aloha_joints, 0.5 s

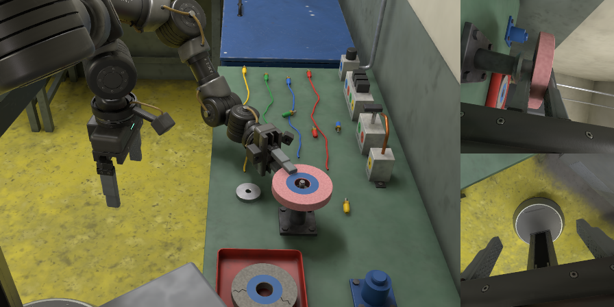R joints 121 9 -107 127 -63 17 -153, 381 -71 253, 0 0 -100, 0 -100 0, 110. L joints 64 36 -119 74 47 14 -9, 657 155 107, 60 -80 0, 0 0 100, 20. Torso joints 808. Camera 657 -711 842, -12 77 -62, 99 16 1
[1.109, 0.636, -2.082, 1.284, 0.814, 0.242, -0.161, 0.18, 2.103, 0.165, -1.866, 2.219, -1.094, 0.301, -2.664, 1.00, 0.808]

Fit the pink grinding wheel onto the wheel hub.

[1.070, 0.616, -2.066, 1.235, 0.836, 0.265, -0.157, 0.00, 2.104, 0.165, -1.865, 2.222, -1.094, 0.300, -2.661, 1.00, 0.809]
